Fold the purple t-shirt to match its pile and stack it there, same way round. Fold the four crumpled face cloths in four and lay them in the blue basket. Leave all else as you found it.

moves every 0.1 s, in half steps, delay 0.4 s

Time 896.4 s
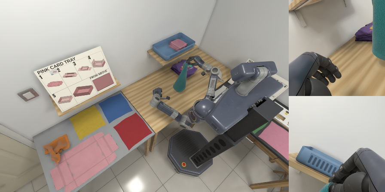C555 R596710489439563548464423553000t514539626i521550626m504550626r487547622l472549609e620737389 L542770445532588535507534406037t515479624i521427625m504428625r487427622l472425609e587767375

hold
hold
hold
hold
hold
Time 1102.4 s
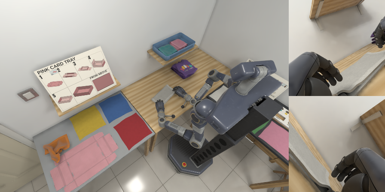C555 R585796475471567568436433538024t515527625i521566626m504566625r488566621l473568609e663735475 L547796435512572569517567428023t515472624i521434626m504434626r487434622l472432609e604766337

R514474492t500497500i500503500m500503500r500503500l500503500 L506474483t500503500i500497500m500497500r500497500l500497500
R516470490t500497500i500504500m500503500r500503500l500503500 L506470483t500504500i500497500m500497500r500497500l500497500
R514472492t500497500i500503500l500503500e504484510 L504472484
R508482494 L503482492
L501494496
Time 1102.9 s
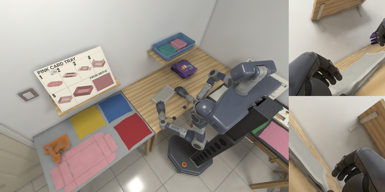C555 R588793473471567568436434538028t515525624i521568625m504568625r488569621l472571609e665734476 L548793431512572569517567428028t515474624i521431626m504432626r487431622l472429609e606765334

hold
hold
R514490511489500494500t500499500i500501500m500501500r500501500l500501500 L508492523493510504500m500499500r500499500
R525480523476500487500m500502500r500502500l500502500 L516486547483520508500t500501500i500499500l500499500
R530478527472498483500i500501500 L520482557477524508500
R528478525472498483500t500498500i500502500m500502500r500502500l500502500 L520482557477524508500
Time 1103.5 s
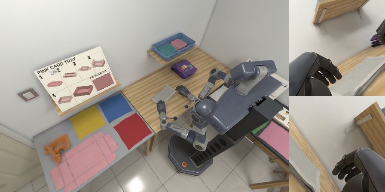C555 R590790472471567568436434538033t515522624i521571625m504571625r488571621l472574609e666732477 L549790429512572569517567428033t515477624i521429626m504429626r487429622l472427609e608764333

R528478525472500483500e545430525 L518484555479524510500
R528478525473500484500t500498500i500502500m500502500r500502500e545426523 L518484552479524510500t500501500m500499500r500499500l500499500
R528478525473498484500l500501500e544424516 L518484552477524508500
R528478525472498483500t500498500i500501500m500502500l500502500e541420510 L520482554477524508500i500499500
R528478525472500483500r500501500e534416506 L520482554479524510500
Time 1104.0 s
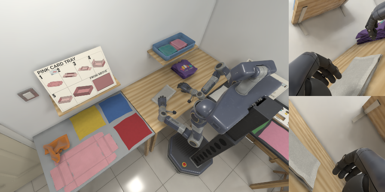C555 R598785478482585549427455552037t515521624i521573625m504573625r488574622l472576609e679716485 L554786443518584551495552415034t515478624i521428626m504428626r487428622l472426609e597769345

R530480524475498486500t500498500i500502500m500502500r500502500l500502500e533418499 L521486555479522510500t500501500m500499500r500499500l500499500e477498545
R533486524480486492500 L527498558480522511500e472486574
R535490527487476499500t500498500i500502500m500502500r500502500l500502500 L533512561482522513500t500502500i500499500l500499500
R540494528489472503500 L541516564483522514500t500501500
R540494528489470503500t501497500i500502500m500502500r500502500l500502500 L537518562483520517500t500501500i500498500m500499500r500499500l500499500
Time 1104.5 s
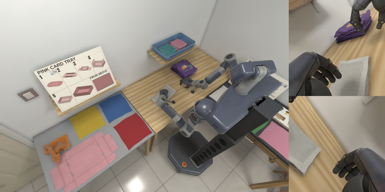C555 R606780484495597525421480559042t515519624i521575625m504576625r488576622l472578609e689695487 L559783457519594528472533410036t515479624i521427626m504427626r487427622l472425609e586769365

R538494527490470501500 L537518562483520517500i500499500
R534494523490472501500 L534516557484518516500
R521496513493482501500 L521508533492512508500
R507498501e517510494 L507502510
Re517520497
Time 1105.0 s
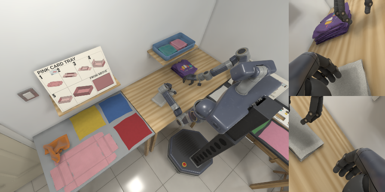C555 R615778491490599513410485541046t515516624i521577625m504578625r488578622l472580609e705681482 L567787472511599509453513413039t515480624i521426626m504426626r487426622l472424609e581763384

Re510518499
Re514518497
Re511522497
Re516526496
Re520526494
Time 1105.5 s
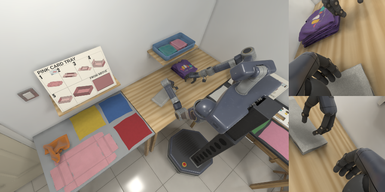C555 R619778494488599508406486532048t515515624i521578625m504578625r488579622l472581609e710681479 L571789478506600503446505416039t515480624i521426626m504426626r487425622l472424609e580761389

Re514530494
Re520534492
Re523542489
Re523550486
Re524558482
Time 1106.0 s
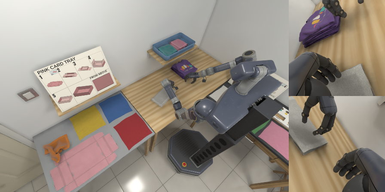C555 R619778494488599508406486532048t515515624i521578625m504578625r488579622l472581609e715688478 L571789478506600503446506416039t515480624i521426626m504426626r487425622l472424609e580761389

Re523566477
Re521572473
Re517578469
R503498500500496500500t500499500i500501500m500501500r500501500l500501500e513564470 L504500504497502503500t500501500i500499500m500499500r500499500l500499500
R518498510496484499500e513516484 L517508528492510508500
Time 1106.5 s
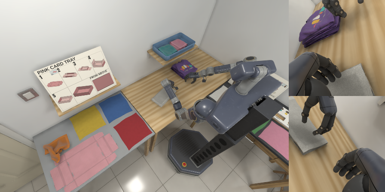C555 R619778494488599508406486532048t515515624i521578625m504578625r488579622l472581609e722703473 L571789478506600503446506416039t515480624i521426626m504426626r487425622l472424609e580760389

R533496524492476500500t500498500i500502500m500502500r500502500l500502500e513488493 L531516551487518513500t500502500l500498500
R537494531492472503500e510496493 L537518562484520516500
R533494527492472503500e506512492 L534518557483518514500
R517494511494482503500 L520518531492510508500
L506518506
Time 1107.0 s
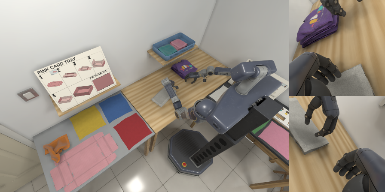C555 R623778496488599504403488523050t515514624i521579625m504580625r488580622l472582609e726713467 L575791484500600497440498420041t514481624i521425626m504425626r487425622l472423609e579756396

R499496493 L500522494
R499496496 L500524494
L500524497
L500518497
L500510497500500500500
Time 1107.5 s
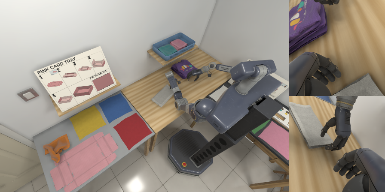C555 R627777500486599498401486510052t515513624i521580625m504581625r488581621l472583609e727715465 L579797492493599490434487426042t514482624i521425626m504425626r487424622l472422609e579749405

hold
Lt501500500m500499500
Li500499500
Lm500498500
Li499498500
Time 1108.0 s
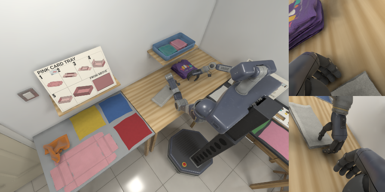C555 R627777500486599498401486511052t515513624i521580625m504581625r488581621l472583609e727715465 L579801492493599490434488426042t514482624i521425626m504425625r487424622l472422609e579749405

hold
R497498497
hold
Lt500499500i500498500
hold
Li500499500r500501500
L497504494t500497500i500501500m500501500r500505500l500506500
L496504493t501491499i500504500m500502500
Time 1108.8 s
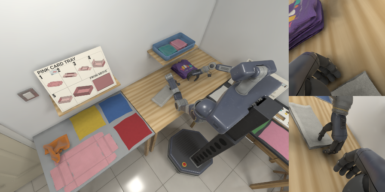C555 R627777500486599498401486510052t515513624i521580625m504581625r488581621l472583609e727715465 L579801492493599490434488426042t515482624i521425625m504424625r487425622l472422609e579749405

L494504492499500501500t501487498i500507499m500504499
L493504490497500503500t501484497i500509499m500505499r500503500l500503500
L494504492496500504500t500489498i500507499m500504499r500503500l500503500
L496502493t501489498i500507499m500505500r500504500l500504500
L497502492496500501500t500492498i500506499m500505500r500504500l501504500
Lt500493498i500505499m500505500r500504500l501504500
L497500494t500494499i500505500m500504500r500504500l500504500
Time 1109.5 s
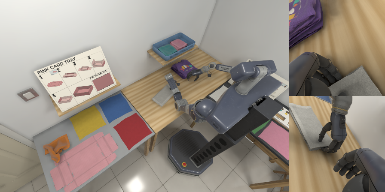C555 R627777500486599498401486511052t515513624i521580625m504581625r488581621l472583609e727715465 L578801491492599489434486426021t516467622i521433624m504429624r487431622l472429609e579750405

L496500493501500499500i500504500m500503500r500504500l500504500
L494498492508500494500t501495499m500503500r500504500
L494496492516500487500i500504499m500504500r500504500l500504500
L494496492520500483500t500499500i500503499m500503500
L496496493521500482500t500502501i500502500r500503500l500503500
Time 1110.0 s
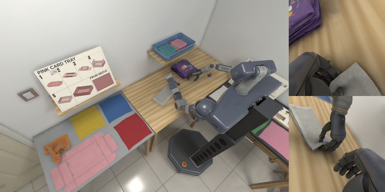C555 R627777500486599498401486511052t515513624i521580625m504581625r488581621l472583609e727715465 L577801490492599488434486426007t516459621i521440624m504436624r487437622l472436609e579750404

L497496494517500486500t499504501i500501500
Lt499505502m500500501
L500498497t499505502i500500501r500502499l500501500
hold
Lt500503501l500501500
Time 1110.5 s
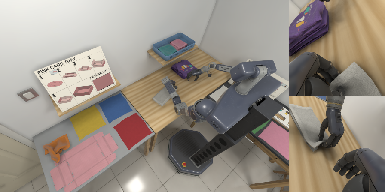C555 R627777500486599498401486510052t515513624i521580625m504581625r488581621l472583609e727715465 L577801489505600503434506425006t516460622i521440625m504439624r487441622l472439609e579755398

Lm500501500r500502500l500502500
L500500497501500499500t500500501i500502499
Lt500495499i500504499m500503499
Lt501488496i500507497m500504498
Lt501486495i500508497m500505498l500501500
L499496496r500501500
L494480492501500499500
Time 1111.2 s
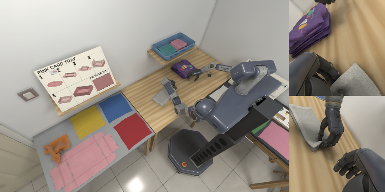C555 R627777500486599498401486511052t515513624i521580625m504581625r488581621l472583609e727715465 L577800489506600505434507426009t515464623i521440625m504439625r487444622l472442609e579755397

L489464486504500496500
R500498497 L484458482506498494500
L483458480504498493500i499507498
L483458480504498493500
L483462477506498494500t501489496
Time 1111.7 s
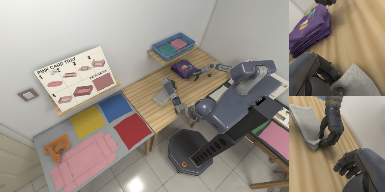C555 R627777500486599498401486511052t515513624i521580625m504581625r488581621l472583609e727715465 L576798488507600505434508426003t516460623i521442624m504441624r487445622l472443609e579756396

L480464475507498493500r500501500l500501500
L477464475507498493500
L477468472507498493500m500504499
L479474473507498493500
L487484484
